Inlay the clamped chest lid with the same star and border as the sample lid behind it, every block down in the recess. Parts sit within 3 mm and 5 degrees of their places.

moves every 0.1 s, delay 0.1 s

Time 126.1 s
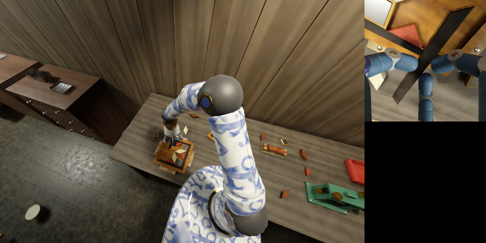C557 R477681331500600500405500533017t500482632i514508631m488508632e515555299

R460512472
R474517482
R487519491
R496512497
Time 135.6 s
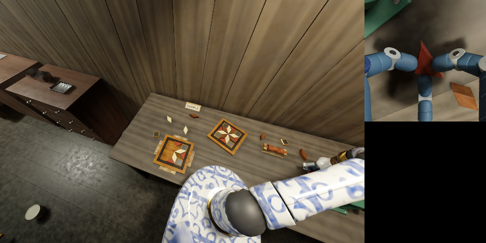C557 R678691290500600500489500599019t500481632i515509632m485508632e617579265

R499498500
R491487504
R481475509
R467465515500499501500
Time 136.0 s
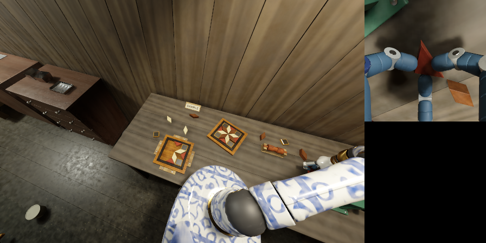C557 R674685292501600500489500599019t500481632i515508632m485508632e613574266

R455462520
R445469525
R439481527
R436491528
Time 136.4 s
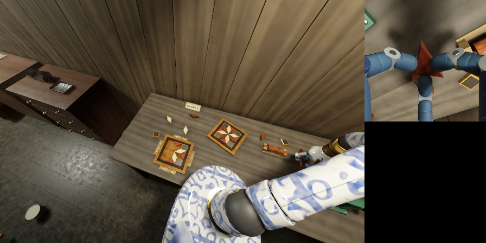C557 R652673301501600500488500599019t500481632i515508632m485508632e599557269

R434497528500500501500
R432500527
R432501526500499501500
R432501524
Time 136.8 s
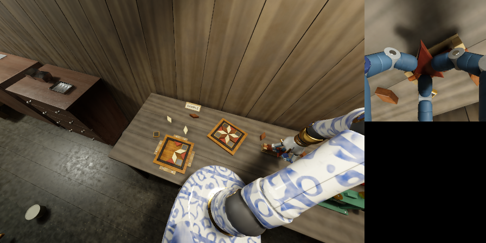C557 R624672312501600500488500599019t500481632i515508632m485508632e585548275

R432502523
R431503521
R431504519501499501500
R430505516
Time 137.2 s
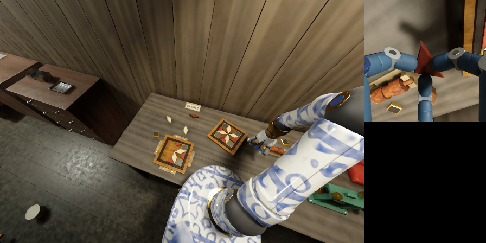C557 R595674321501600500487500599019t500481632i515508632m485508632e572543281

R430505514m501499499
R429505512
R429504510500499501500t500502498
R429504507
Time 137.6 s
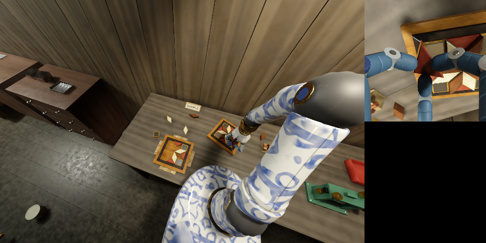C557 R565676326501600500486500599019t500481632i515508632m485508632e557542286

R428505505i498500500
R428505503t500501499m502499499
R428505501i498499499
R429504499500499501500
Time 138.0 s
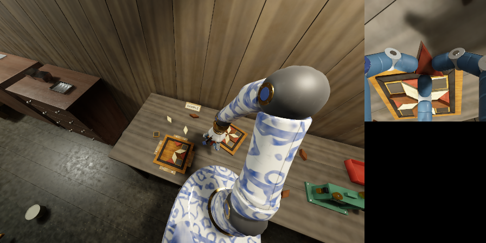C557 R535678327501600500486500599019t500482631i515508633m485508632e541543290

R429504497t500501500
R428505496
R428505495e458509499
R429505494e458510497
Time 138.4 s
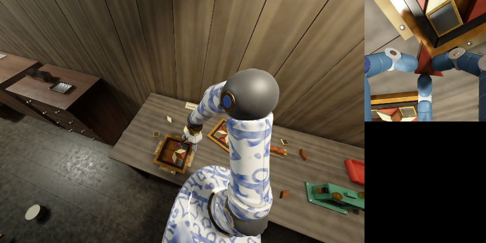C557 R505680325501600500485500599019t500482631i515508633m485508632e523546291

R430505492
R434507492501499502500
R442511493m502500499
R460517496
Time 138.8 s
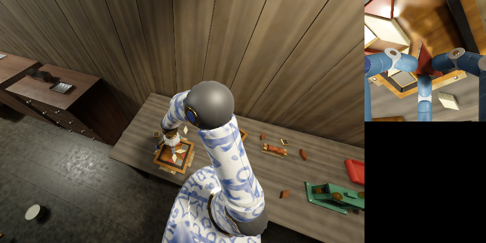C557 R477683322500600500485500599019t500482632i515508633m485508632e507552289

R479520498
R493514500
Ri497499498
R501500500500500500500
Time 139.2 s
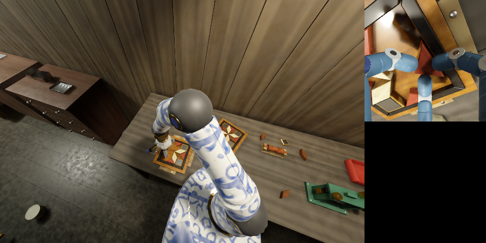C557 R471689321500600500485500599019t500482631i515508633m485508632e501557291

hold
R500500500
hold
R501500500500499500500
R501501500i497498498
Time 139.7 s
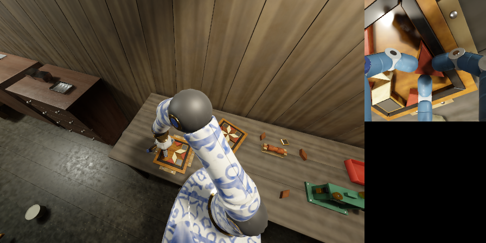C557 R471689321500600500484500599019t500482631i515508633m485508632e501557291

R501503500500499500500
R500505500
R500505500
R500505500
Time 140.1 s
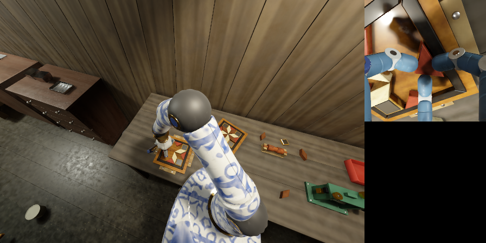C557 R471691321500600500483500599019t500482632i515508633m485508632e501558292

R499505501
hold
R499501500
hold
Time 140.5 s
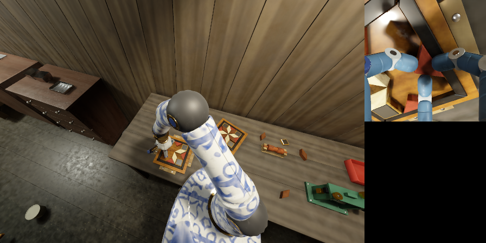C557 R471692322500600500483500599019t500482632i515508633m485508632e500559293

R500500500
hold
Rt500501500i498499499
Rt500501500i499500500m501500500
R500499500t500499500i501500500m499500500
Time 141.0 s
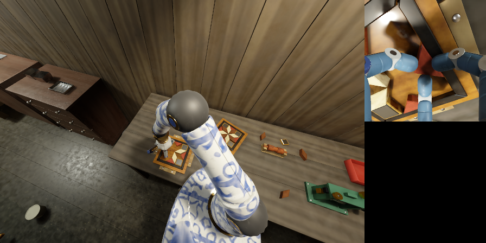C557 R471692322500600500483500599019t500482632i515508633m485508632e500559293

R500495500t500498500i501501500m499501500
R499490501500499500500t500499500i501500500m499500500
R495485508500496500500t500496500i504503500m496503500
R489484518500491500500t500491501i509505500m491505500
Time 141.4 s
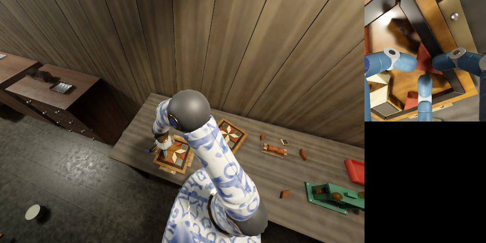C557 R471690322500600500482500598021t500480632i516509633m484509632e501557292

R480489533500479500500t500488501i511507500m489507501
R473495545500468500500
R471500549500465500500
R473502546500468500500
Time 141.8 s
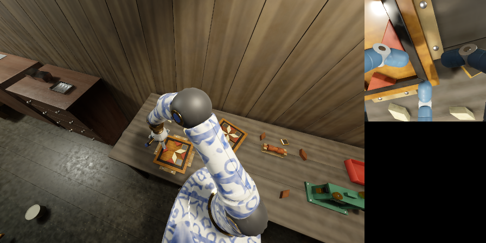C557 R461686337500600500450500586045t500469633i527515633m474515633e502565301

R479505535500477500500m499501500
R486508523501487500500
R493506511
R497502503
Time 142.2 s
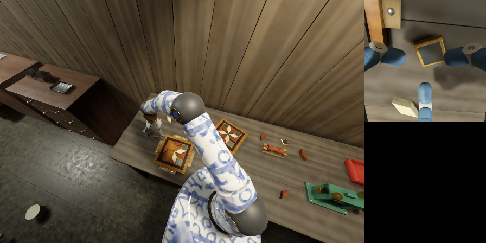C557 R454688350501600499427501568048t500468633i528516633m473516633e501575307

hold
hold
R500505498500499500500
R500511496500498500500
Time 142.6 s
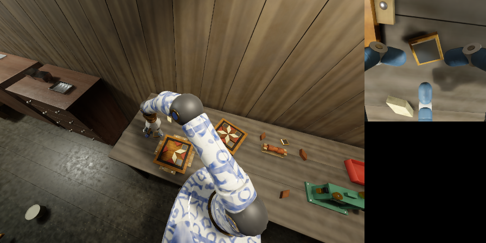C557 R453689350500600500427500568048t500468633i528516633m472516633e500575307

R500515495
R500515496500499500500
R500511498
R500506499
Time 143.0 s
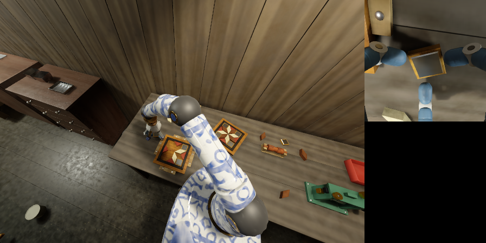C557 R453695349500600500425500567048t500468633i528516633m472516633e499578308

R500502500
R500501500
hold
Rt500502500i498499500m502499500
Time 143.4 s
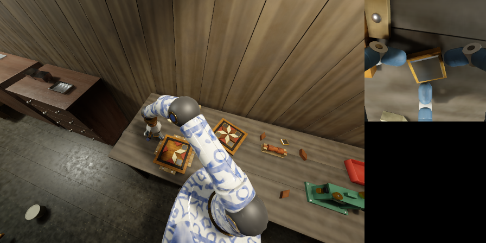C557 R453696349500600500425500567048t500468633i528516633m472516633e499579308

Rt500508500i493496500m507496500
Rt500501500i499499500m501499500
Rt500501498i498499498m502499498
R500499500t500500498
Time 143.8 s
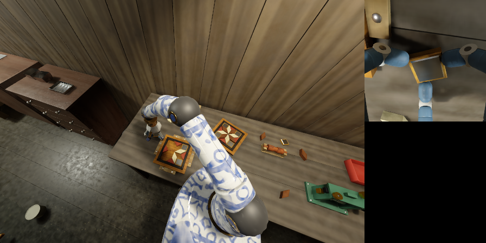C557 R453696349500600500425500567043t500470633i525515633m475515633e499579308

R500497500t500504499i495497499m505497499
R500494500
R501489500m504497499
R501486500t500504499
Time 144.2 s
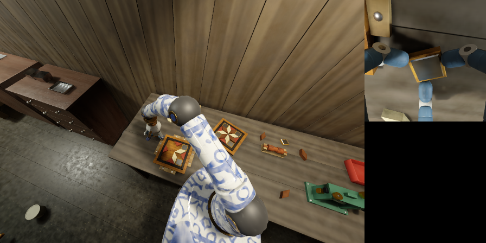C557 R453693349500600500425500567041t500471633i524514633m476515633e499577308

R500490500
hold
R500499500
hold
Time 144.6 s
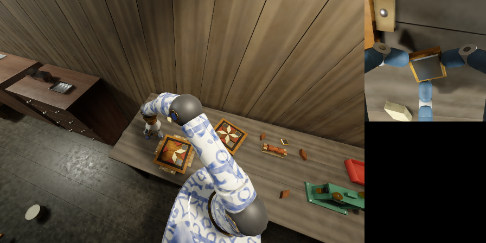C557 R453691349500600500425500567041t500471633i524514633m475515633e500576307

R501498499
R506489496500502500500
R513479490500505500500
R528480479500513501500
